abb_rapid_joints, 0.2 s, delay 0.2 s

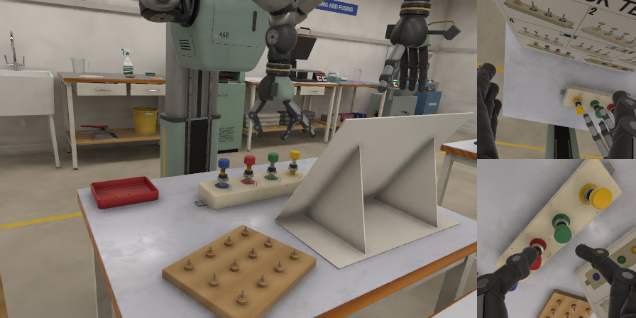R joints 107 25 -111 125 -70 5 150, 400 -83 164, 0 1 -100, 78 63 1, 43, tips 0 -31 145, 23 104 128, 0 30 147, -23 104 128. L joints 123 8 -126 73 -71 40 -119, 620 95 312, 0 0 -100, 0 -100 0, 126, tips 0 76 145, 23 -74 147, 0 -74 147, -23 -74 147. Torso joints 788. Base. Camera 982 -713 357, -71 63 -30, 65 76 7
T_ROB_R: MoveAbsJ [106.9,24.6,-110.6,125.1,-70.0,4.6,149.8], vmax, fine, tool0;
T_ROB_R: g_MoveTo 43.0;
T_ROB_R: Set_thumb [0.0,-31.2,145.0];
T_ROB_R: Set_index [23.0,103.5,128.3];
T_ROB_R: Set_middle [0.0,29.5,146.6];
T_ROB_R: Set_ring [-23.0,103.5,128.3];
T_ROB_L: MoveAbsJ [123.5,8.4,-126.2,73.4,-70.6,40.1,-118.8], vmax, fine, tool0;
T_ROB_L: g_MoveTo 126.1;
T_ROB_L: Set_thumb [0.0,75.7,144.9];
T_ROB_L: Set_index [23.0,-74.1,146.5];
T_ROB_L: Set_middle [0.0,-74.1,146.5];
T_ROB_L: Set_ring [-23.0,-74.1,146.5];
Set_torso [787.5];
Set_base [0.0,0.0,0.0];

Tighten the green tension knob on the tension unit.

T_ROB_R: MoveAbsJ [114.7,30.5,-107.9,138.2,-70.7,10.4,148.6], vmax, fine, tool0;
T_ROB_R: g_MoveTo 43.6;
T_ROB_R: Set_thumb [0.0,-31.7,145.3];
T_ROB_R: Set_index [23.0,103.8,128.5];
T_ROB_R: Set_middle [0.0,29.6,146.5];
T_ROB_R: Set_ring [-23.0,103.8,128.5];
T_ROB_L: MoveAbsJ [123.4,8.3,-126.3,73.2,-70.6,40.1,-118.9], vmax, fine, tool0;
Set_base [0.0,0.1,0.0];
